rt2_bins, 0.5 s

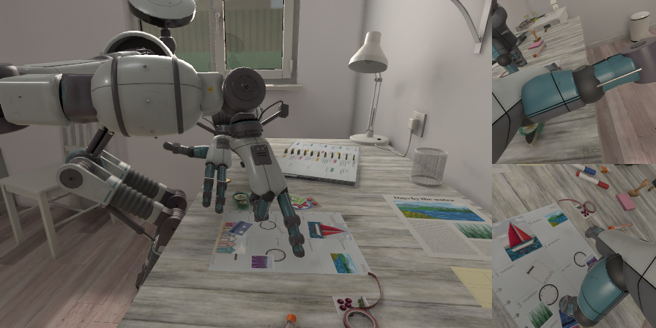R 379 -718 799, -5 25 -97, 16 -95 -25, 66, tips 27 28 151, 38 179 116, 7 50 80. L 286 -524 766, -23 -10 -97, 3 99 -11, 119, tips 154 -1 38, 36 -168 126, 6 -177 134. Camera 256 -1217 1091, 17 93 -32, 98 -19 -1

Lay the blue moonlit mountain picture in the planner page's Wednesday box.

0 80 117 133 135 131 199 115 128 128 128 128 127 129 128 128 128 128 128 128 128 128 128 0 128 128 128 128 128 128 128 129 129
